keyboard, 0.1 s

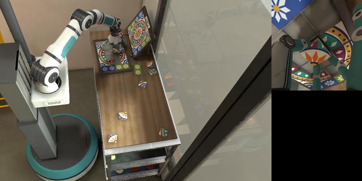R -36 1484 1349, 2 99 -10, 23 -10 -97, 54, tips 0 -34 147, 100 -33 139, 21 28 147, -21 29 146, -100 -33 139. Base. Camera 1539, 7 83 55, 100 -9 0

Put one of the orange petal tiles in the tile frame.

> f3 x15
